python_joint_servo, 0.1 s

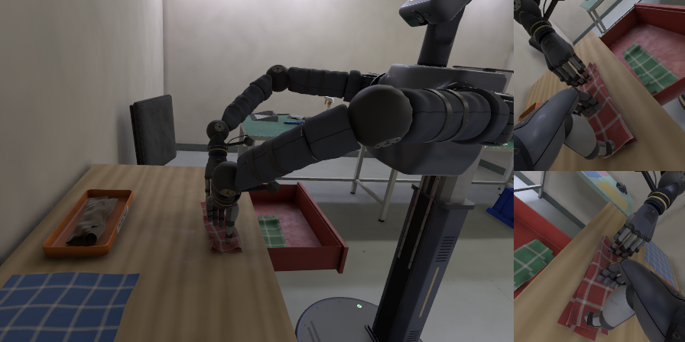R joints 93 27 -129 71 -26 41 95, 572 -107 837, 0 1 -100, -1 100 1, 60, tips 15 9 124, 21 84 126, 4 84 125, -12 85 122, -28 87 109. L joints 94 23 -130 71 -24 38 98, 571 76 837, 0 -1 -100, -1 100 -1, 60, tips 15 -9 124, 21 -84 125, 4 -84 125, -13 -85 122, -27 -86 110. Torso joints 698. Base. Camera 650 769 1279, -19 -91 -36, -98 17 9
right.servo_j([1.619, 0.466, -2.248, 1.239, -0.449, 0.720, 1.658])
right.gripper.move(0.060)
right.move_thumb(0.015, 0.009, 0.124)
right.move_index(0.021, 0.084, 0.126)
right.move_middle(0.004, 0.084, 0.125)
right.move_ring(-0.012, 0.085, 0.122)
right.move_little(-0.028, 0.087, 0.109)
left.servo_j([1.634, 0.399, -2.277, 1.247, -0.412, 0.656, 1.703])
left.gripper.move(0.060)
left.move_thumb(0.015, -0.009, 0.124)
left.move_index(0.021, -0.084, 0.125)
left.move_middle(0.004, -0.084, 0.125)
left.move_ring(-0.013, -0.085, 0.122)
left.move_little(-0.027, -0.086, 0.110)
torso.move(0.698)
base.move(0.000, 0.000, 0.000)

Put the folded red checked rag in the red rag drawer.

right.servo_j([1.606, 0.466, -2.244, 1.224, -0.448, 0.725, 1.647])
right.move_middle(0.004, 0.085, 0.125)
left.servo_j([1.623, 0.391, -2.275, 1.237, -0.412, 0.653, 1.701])
left.move_middle(0.004, -0.083, 0.125)
